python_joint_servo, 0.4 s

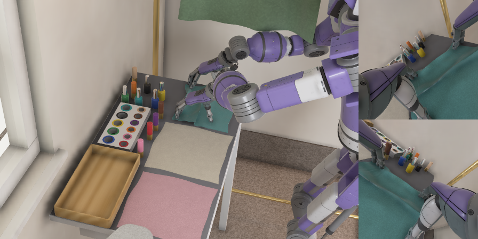R joints 34 33 -30 93 20 -58 29, 514 -218 14, 1 0 -100, 100 4 1, 96, tips 15 -13 123, 21 103 125, 4 108 125, -13 107 122. L joints 79 12 -101 80 24 -64 89, 512 -37 14, 1 0 -100, -100 3 -1, 96, tips 15 12 123, 21 -106 124, 4 -108 125, -13 -107 122. Torso joints 495. Base. Camera 205 1520 1281, 18 -76 -63, -96 -26 4
right.servo_j([0.598, 0.580, -0.519, 1.628, 0.351, -1.017, 0.501])
right.gripper.move(0.096)
right.move_thumb(0.015, -0.013, 0.123)
right.move_index(0.021, 0.103, 0.125)
right.move_middle(0.004, 0.108, 0.125)
right.move_ring(-0.013, 0.107, 0.122)
left.servo_j([1.383, 0.215, -1.758, 1.393, 0.426, -1.116, 1.561])
left.gripper.move(0.096)
left.move_thumb(0.015, 0.012, 0.123)
left.move_index(0.021, -0.106, 0.124)
left.move_middle(0.004, -0.108, 0.125)
left.move_ring(-0.013, -0.107, 0.122)
torso.move(0.495)
base.move(0.000, 0.000, 0.000)

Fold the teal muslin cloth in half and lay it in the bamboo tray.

right.servo_j([0.610, 0.574, -0.523, 1.610, 0.358, -1.017, 0.493])
right.move_thumb(0.015, -0.012, 0.123)
right.move_index(0.021, 0.106, 0.124)
right.move_middle(0.004, 0.104, 0.126)
right.move_ring(-0.013, 0.106, 0.122)
left.servo_j([1.384, 0.213, -1.756, 1.375, 0.441, -1.105, 1.546])
left.move_index(0.021, -0.107, 0.124)
left.move_middle(0.004, -0.103, 0.126)
left.move_ring(-0.012, -0.106, 0.122)
